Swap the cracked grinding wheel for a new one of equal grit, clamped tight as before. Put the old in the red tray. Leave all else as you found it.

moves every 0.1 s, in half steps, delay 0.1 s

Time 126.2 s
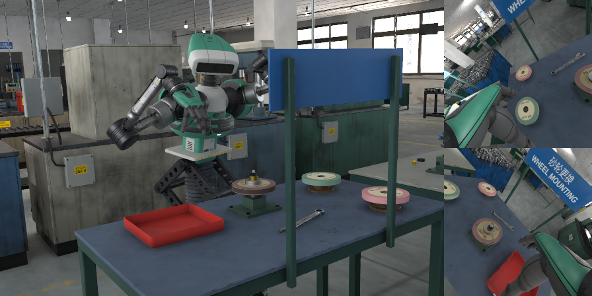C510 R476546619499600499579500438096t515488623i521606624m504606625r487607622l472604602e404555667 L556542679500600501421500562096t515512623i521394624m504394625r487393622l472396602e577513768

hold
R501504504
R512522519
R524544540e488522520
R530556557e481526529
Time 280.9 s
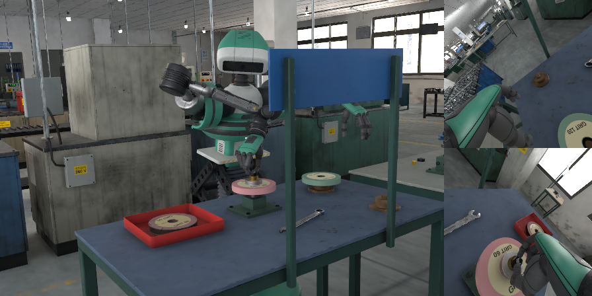C510 R524587618501600499440500420006t516532607i518561608m507545563r490543556l478542551e460506637 L623564669500600500444500583078t515500625i524407626m506406626r490460566l479461559e639530769

R498502501501498502500t505517491i504483491
R496504500501492504500t502508496i501492496
R496504500501472502500t500499500i501500500
R497504499501450502500i500501500
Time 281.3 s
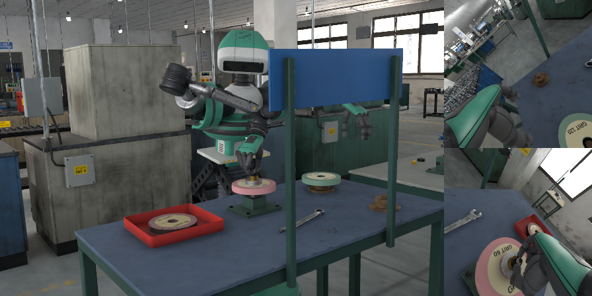C510 R524587618500600500445500417006t517531607i518561608m507545563r490543556l478542551e460505637 L623565669500600500443500582078t515500624i524407626m506406626r490460566l479461559e639530769

R499504498501422502500t499498500i500502500
R499502498500402500500t499497500i499503500
R497500499499392498500t498496500i499504500
R498500501499390498500t499494499i499506499m500499505r500498504l500499504e379580548
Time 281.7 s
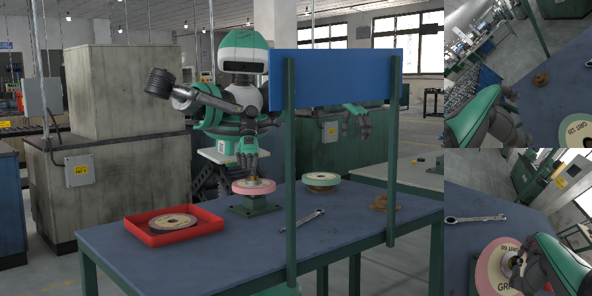C510 R524588618499600500501500400011t517528607i518564608m507545563r490543556l478542551e445508641 L623565669500600500444500583078t515500624i524407626m506406626r490460566l479461559e639530769

R501500502497396499500m500498507r500499504l500499503
R502498499497402499500t501499500m500498507r500498507l501498506
R504498499499406498500m499500506l500499503
R504498499500410500500t501502500i500499500r500500504l500500503
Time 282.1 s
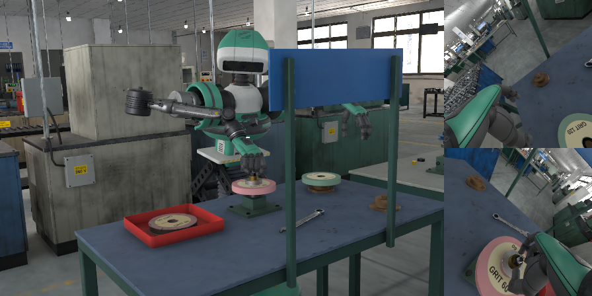C510 R523588618499600499569500428017t516524606i517569608m507542570r490541562l479540556e425524651 L623565669500600500444500583078t515500624i524407626m506406626r490460566l479461559e639530769

R502500499500412500500i500499500m500501503r500500502l500500502
R502500499501414497500r500500502
R501498497501416497500
R501498497499424498500r500500501l501500501
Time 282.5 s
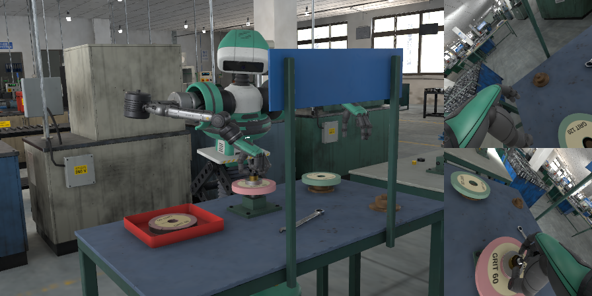C510 R524588617499600499599501484016t517525606i517568608m506543574r490540565l478540558e423527652 L623565669500600500443500582078t515500624i524407626m506406626r490460566l479461559e639530769

R502498499499432498500r500500501
R501498502500452500500
R501498502500478500500
hold
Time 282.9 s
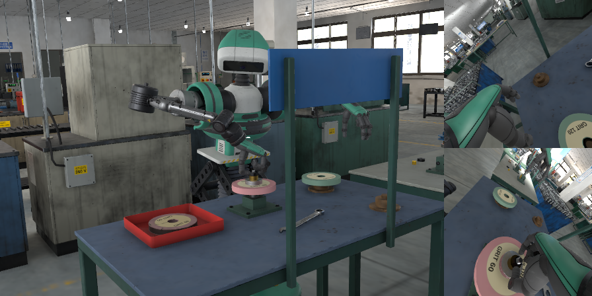C510 R524588617499600499597501526016t517525606i517568608m506544574r490540566l479540559e429521648 L623565668500600500443500583078t515500624i524407626m506406626r490460566l479461559e639530769

hold
hold
R498500501t501505500i501495500
R499500503500502500500
R499500503500504500500i500495500
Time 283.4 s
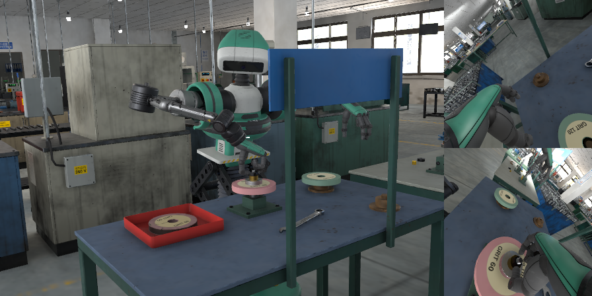C510 R524588618500600499597501526014t517526606i517567608m506544574r490540566l479540559e429521647 L623565669500600500444500583078t515500624i524407626m506406626r490460566l479461559e639530769

R498498501500504500500t500502500i500495500
R500498500500506500500t499497500i500495500
R500500500500512500500t499498499i500499499
R500500500500530500500t500503498i501496497m500500498r500500498l500500499
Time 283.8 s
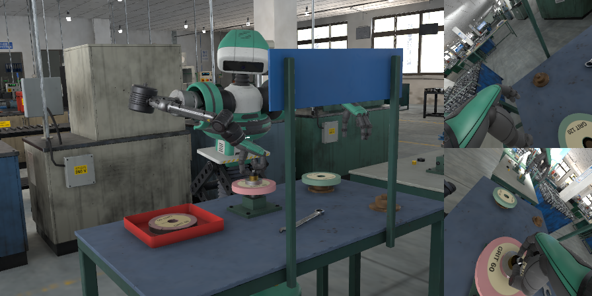C510 R524587618500600499597501523009t518529606i518562608m507544574r490540566l479540559e429521648 L623565669500600500443500583078t515500625i524407626m506406626r490460566l479461559e639530769

R497500499500546500500t501508497i502493496m500500497r500500497l500500497
R498498501499534498500t501508497m500500497
R500500500499518498500t501508497i501491496m500500497r500500497l501500498
R500500500500528500500t501508497m500500497r500500497l501501498e486520509
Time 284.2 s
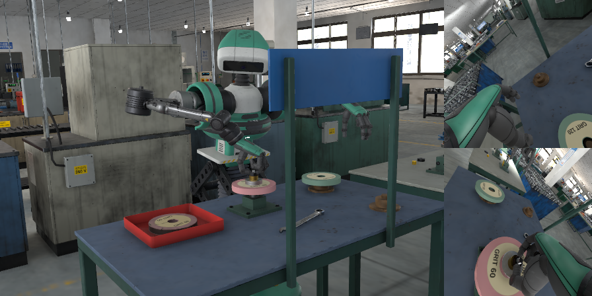C510 R524587617500600499600500499007t517531605i519561607m507544571r490540563l479540557e425524651 L623565669500600500444500583078t515500624i524407626m506406626r490460566l479461559e639530769

R500500500500544500500i501490496m500500497l500500498
R500500500500534500500m500500497r500500497l500500498
Rt503508496m500500497l500500498
Rm500500497r500501497l500501498
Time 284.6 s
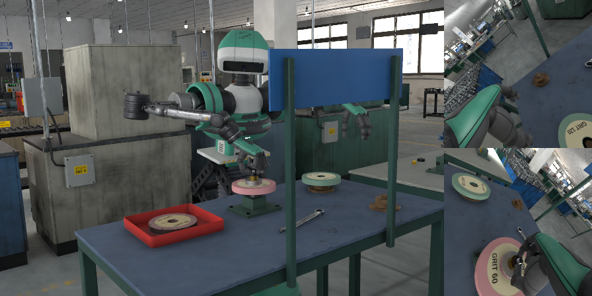C510 R524587617500600499597500476006t515531607i518561608m507544567r491540560l479540554e422528653 L623565669500600500444500583078t515500625i524407626m506406626r490460566l479461559e639530769

hold
R500502500500504500500t504510495i502488494m500501498r499501498l500501498
R500502500501518502500t505516491i504483489r499501499
R499502498501530502500t505517491i504482489l500501499
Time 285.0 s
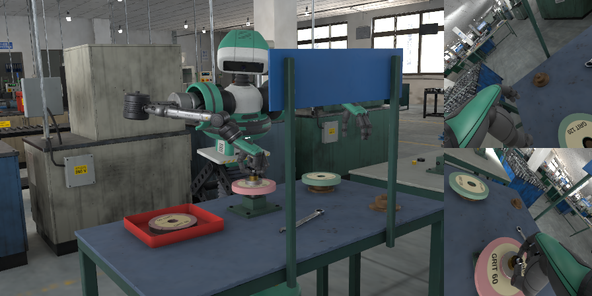C510 R524587617500600499597500474007t515531607i518561608m507544564r490541557l479541552e422528653 L623565669500600500444500583078t515500625i524407626m506406626r490460566l479461559e639530769

R499502498500536500500t506517490m500501499r500501499
R499502498500538500500r500501499
R499504496500540500500
R499500498500486500500
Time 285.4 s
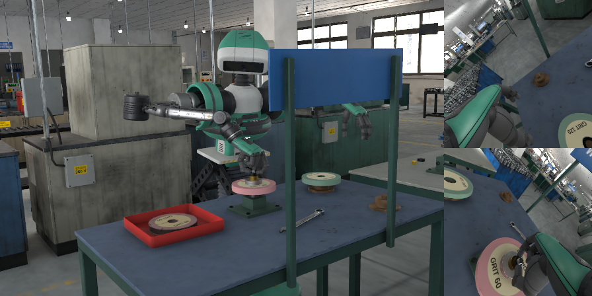C510 R524587618499600499588500453007t513531607i518562608m507545563r490542556l478542551e421529654 L623565669500600500443500583078t515500624i524407626m506406626r490460566l479461559e639530769

hold
hold
hold
R500500500
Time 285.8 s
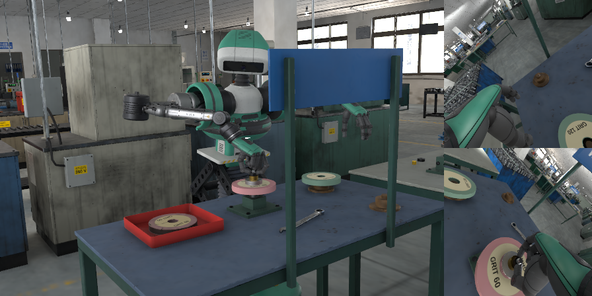C510 R523587617499600499591500459007t515531607i518561608m507545563r490543556l478542551e421529654 L623565668500600500444500583078t515500625i524407626m506406626r490460566l479461559e639530769

Rt504509495i502490495
Rt501500500i500499500
Rt500499500i500501500
Rt500498500i500502500
R500500500t500497500i500503500
Rt500496500i500503500
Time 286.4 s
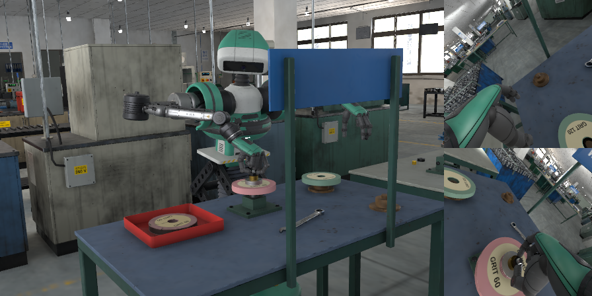C510 R523587617499600499591500458010t515530607i518563608m507545563r490543556l478542551e421528654 L623565669500600500444500583078t515500624i524407626m506406626r490460566l479461559e639530769

Rt500492501i499508499m500499504r500500503l501498502
Rt500489501i498513499m500498507r500499504l500499503
Rt499486506i497516505m500498507r500497504l500498506
Rt499488507i499511507m500500506r500498505l500499504
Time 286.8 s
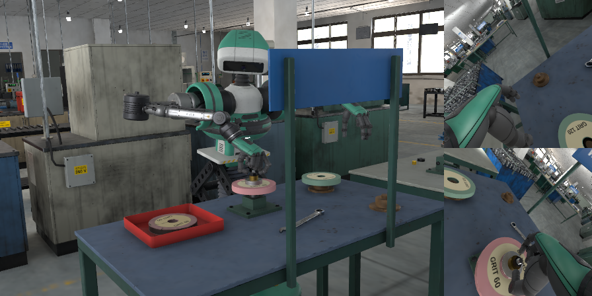C510 R523587617499600499591500458025t515519608i516574608m507544568r490542559l478541553e421529654 L623565669500600500443500583078t515500625i524407626m506406626r490460566l479461559e639530769

Ri499508507m500500504r500499505
Rt501497503m500500503l501500502
Rr500500502
Rt501500501r500500502l500500502
R500498500
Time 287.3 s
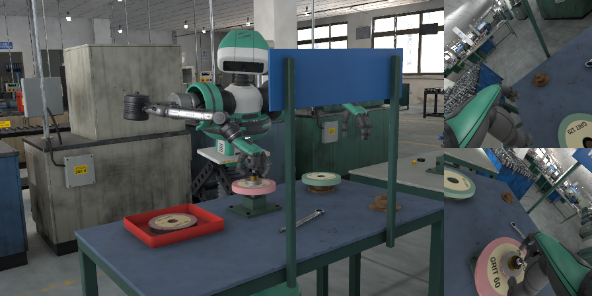C510 R523587617499600499591500458039t515510615i515585616m507543574r490540565l479539558e421529654 L623565669500600500443500583078t515500624i524407626m506406626r490460566l479461559e639530769

R500494500
R500486500m500500501
R500478500
R501472502
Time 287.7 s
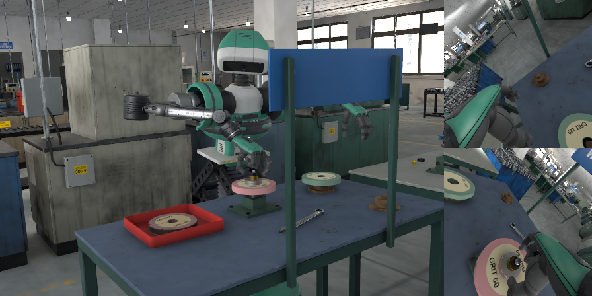C510 R523585617499600499591500458039t515510616i515585616m507543574r490540566l478539559e421528654 L623565669500600500443500583078t515500624i524407626m506406626r490460566l479461559e639530769

R499468503
R492464495
R479464484
R462460474
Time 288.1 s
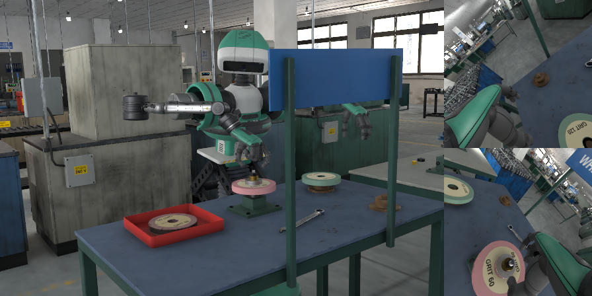C510 R522578617499600499591500458039t515510616i515585616m507543575r490540566l478539559e420529655 L623565669500600500444500583078t515500625i524407626m506406626r490460566l479461559e639530769

R447450467
R441442463502500499500
R441444463
R449452468
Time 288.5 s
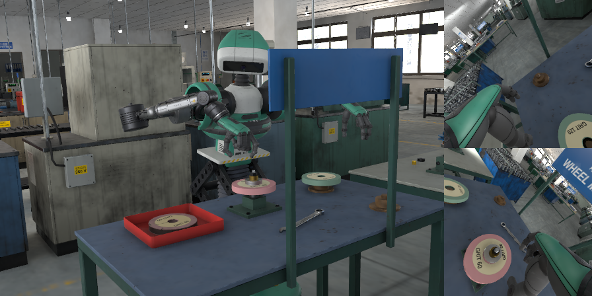C510 R511567610500600499591499458039t515510616i515585616m507543575r490540566l478539559e417539658 L623565669500600500444500583078t515500625i524407626m506406626r490460566l479461559e639530769

R461462476
R476476483
R491490493
R497498499500500500500
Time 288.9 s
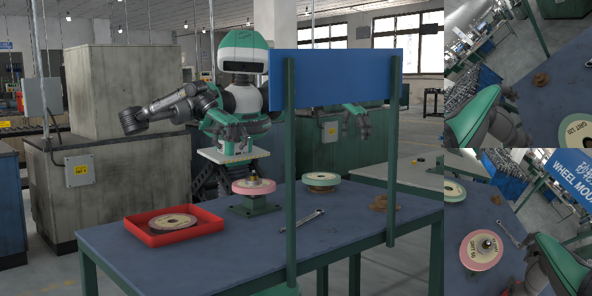C510 R504560605500600500591500458039t515510616i515585616m507543575r490540566l478539559e417542659 L623565669500600500443500582078t515500624i524407626m506406626r490460566l479461559e639530769

hold
hold
hold
hold
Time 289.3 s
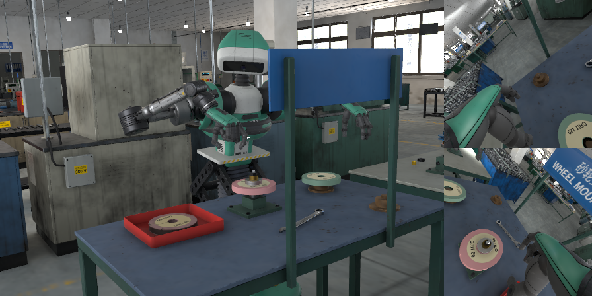C510 R504560605500600500591500458039t515510616i515585616m507543575r490540566l478539559e417542659 L623565669500600500443500583078t515500625i524407626m506406626r490460566l479461559e639530769

hold
hold
hold
hold
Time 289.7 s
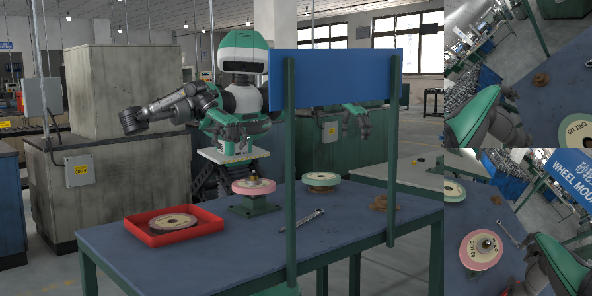C510 R504560605500600500591500458039t515510616i515585616m507543575r490540566l478539559e417542659 L623565669500600500444500583078t515500625i524407626m506406626r490460566l479461559e639530769

hold
hold
hold
hold
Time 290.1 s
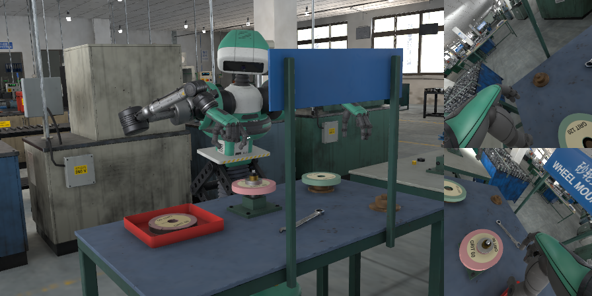C510 R504560605500600500591500458039t515510616i515585616m507543575r490540566l478539559e417542659 L623565669500600500444500583078t515500624i524407626m506406626r490460566l479461559e639530769

done
